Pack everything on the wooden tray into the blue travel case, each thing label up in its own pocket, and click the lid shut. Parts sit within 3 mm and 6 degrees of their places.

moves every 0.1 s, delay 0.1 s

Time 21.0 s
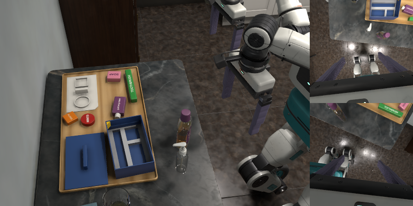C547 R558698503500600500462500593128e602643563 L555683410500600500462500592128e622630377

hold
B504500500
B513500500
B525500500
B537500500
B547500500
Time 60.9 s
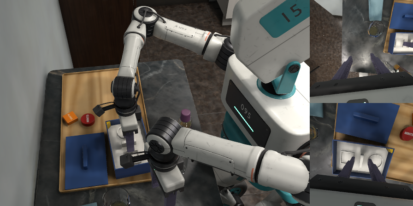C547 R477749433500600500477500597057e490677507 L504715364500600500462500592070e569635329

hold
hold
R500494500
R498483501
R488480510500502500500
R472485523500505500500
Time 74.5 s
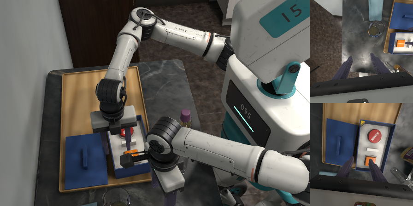C547 R466739420500600499598500520058e488669493 L504715364500600500462500592070e569635329

R444508503501503501500
R449515503500502501500
R466519502500502501500
R483520501
R494513500
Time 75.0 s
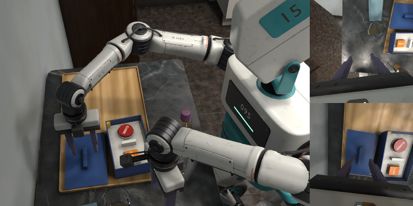C547 R441745422501600500599499515058e485675482 L504715364500600500462500592070e569635329

hold
hold
hold
R499510501500500500474
R499519503
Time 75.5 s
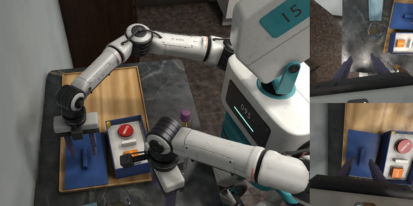C547 R440748422500600500599500515058e485677482 L504715364500600500462500592070e569635329

R499520503e500505503
R499515501
R500508499
hold
hold
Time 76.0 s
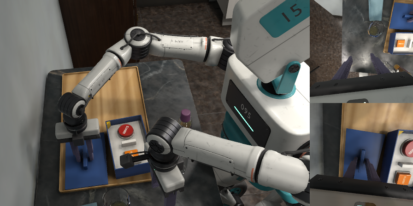C547 R440756422500600500599500515032e484680482 L504715364500600500462500592070e569635329

hold
hold
hold
R500500500500500500468
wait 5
R500494500
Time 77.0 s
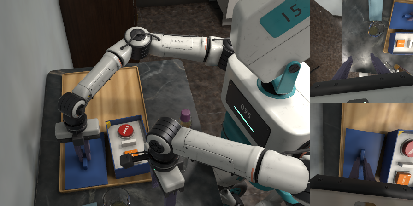C547 R440756422500600500599500515013e484680482 L504715364500600500462500592070e569635329

R501483500
R500468500
R500455500
R506452503
R519459508500498499500
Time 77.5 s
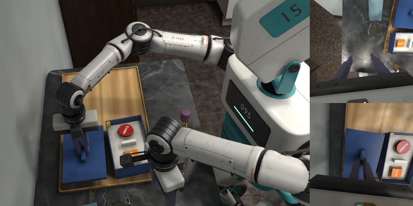C547 R440743423500600500599500515013e485674482 L504715364500600500462500592070e569635329

R532475513499497498500
R545493518499496496500
R551504521499496495500e509499541
R550507521499496496500e510500538
R539510516499497497500
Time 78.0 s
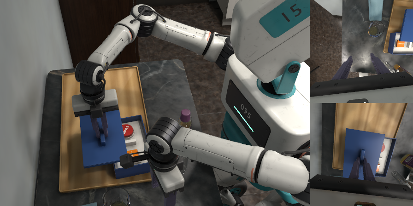C547 R459732430503600498598497521013e489668499 L504715364500600500462500592070e569635329

R522514508
R509514503
hold
R501502500500500499500
hold
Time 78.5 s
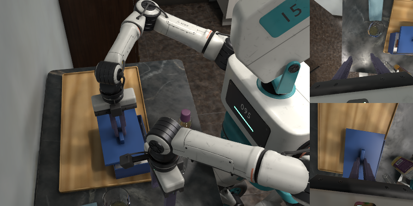C547 R470737435506600498597495523013e491671507 L504715364500600500462500592070e569634329

R500500500
R503501499
R509504498
R513506497
R512504497
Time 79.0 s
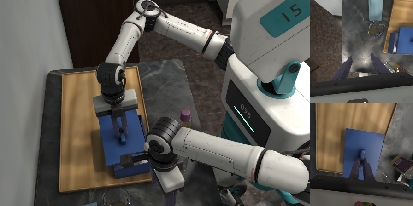C547 R472739434506600498597494523013e491671507 L504715364500600500462500592070e569634329

R509502497
R506500497
R504501498500500501500
R502503499501500502500
R501504499501500503500
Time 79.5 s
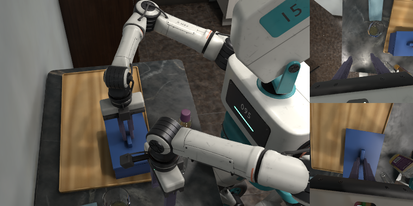C547 R477740433506600498597495523013e491671507 L504715364500600500462500592070e569634329

R501505499501500504500
R500505499501500503500
R500504500
R500503500
R500502500500500500500
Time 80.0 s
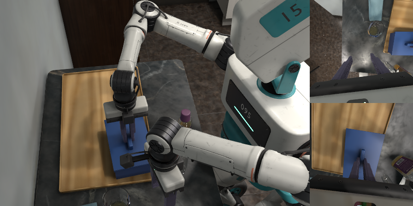C547 R477742433500600500597500524013e491671506 L504715364500600500462500592070e569634329

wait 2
R500505500
R500507500
R500510500
R500512500
R500513500
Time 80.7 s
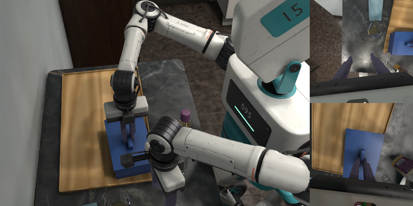C547 R477743433500600500597500523013e491671506 L504714364500600500462500592070e569634329

R500513500
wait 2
R500509500
R500505500
R500501500
R500498500
R500497500
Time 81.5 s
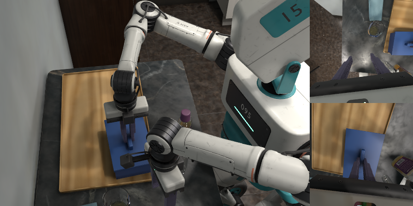C547 R477743433500600500597500523013e491671506 L504715364500600500462500592070e569635329

hold
hold
R500498500500500500531
hold
hold
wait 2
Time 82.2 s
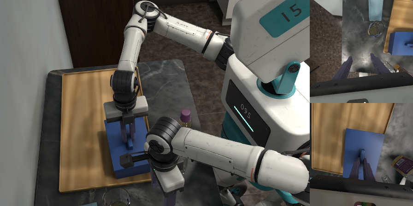C547 R477743433500600500597500524013e491671506 L504714364500600500462500592070e569634329

hold
R500501500
hold
R500493500
R500481500e503489500
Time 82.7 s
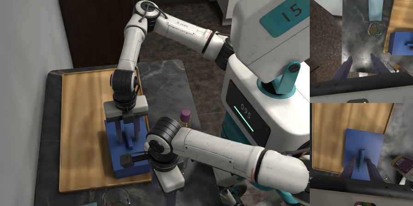C547 R477742433500600500597500524044e491671506 L504715364500600500462500592070e569634329

R504469506
R511460517
R514462522
R512472519500500500500
R508484512
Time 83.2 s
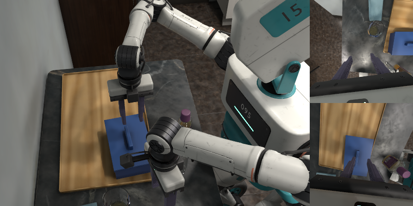C547 R481724440500600500597501524044e495665512 L504715364500600500462500592070e569634329

R503494506
R501499501
R500500500
hold
hold
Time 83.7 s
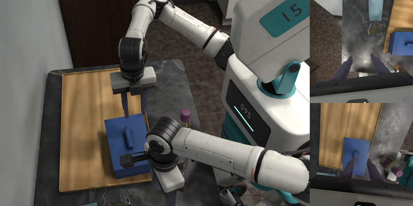C547 R483721442500600500597500524044e497664515 L504715364500600500462500592070e569634329

hold
hold
hold
hold
hold
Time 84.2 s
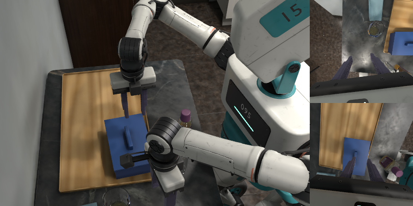C547 R483721442500600500597500524044e497664515 L504715364500600500462500592070e569634329

done
